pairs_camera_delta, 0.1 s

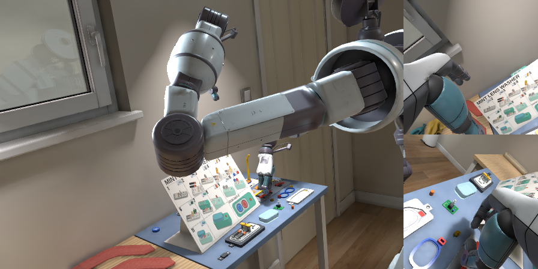R 295 259 1694, 6 97 22, -43 22 -88, 13, tips 24 35 133, 26 81 135, 9 54 93. L -9 -130 1265, 14 96 24, 72 7 -69, 119, tips 22 14 152, 30 -130 154, 6 -130 154. Base. Camera 740, -14 -96 -24

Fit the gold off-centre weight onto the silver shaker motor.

R: position x=+2 y=+3 z=+5 rotation rx=+0.4 ry=-0.9 rz=-0.4 grip=-1 thumb thumb_x=+0 thumb_y=+1 thumb_z=-1 index index_x=+0 index_y=+0 index_z=+0 middle middle_x=+0 middle_y=+0 middle_z=+0 | L: position x=+0 y=+0 z=+0 | base forward=+0 left=+0 turn_left=+0.0
